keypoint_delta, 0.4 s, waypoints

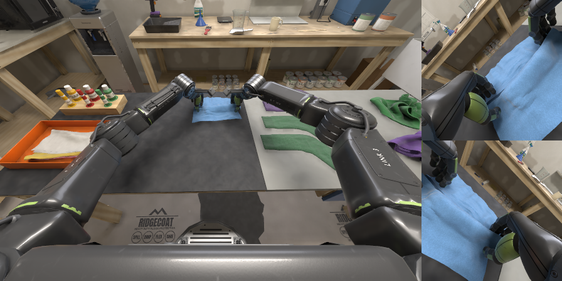R 127 479 593, -2 100 6, -20 -6 98, 27, tips 15 27 124, 21 69 125, 4 69 125, -12 69 122, -28 71 109. L -62 479 598, 0 100 7, -21 6 -98, 30, tips 15 -25 124, 21 -69 125, 4 -69 125, -13 -70 122, -27 -71 109. Base. Head 0 52. Camera 495, 0 79 61, 100 0 0

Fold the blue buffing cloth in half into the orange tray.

R500502496513504433486496568t502445491i500534500m500534500r500532500l500531494 L501502499487505436515496566t503550494i500465499m500465501r500468500l500470495 B500500500 E500500
